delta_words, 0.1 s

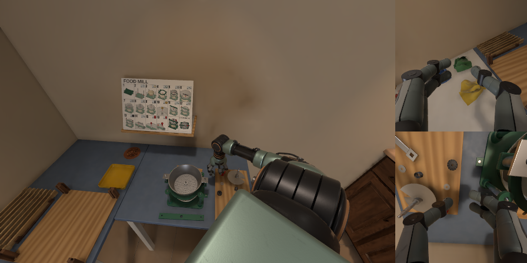R 111 742 512, -1 100 -1, -100 -1 -4, 26, tips 0 -22 145, 12 21 147, -12 21 146. L -584 533 -56, -91 34 24, 36 39 85, 32, tips 0 25 145, 12 -24 147, -12 -24 147. Base. Head -48 40. Camera 896, 0 64 77, 100 0 0

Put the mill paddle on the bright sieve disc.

R right 2 down 1 away 1 tipaway 0 open 1t500500500i500500500m500500500 L right 2 up 1 away 2 open 1t500501500i500500500m500499500
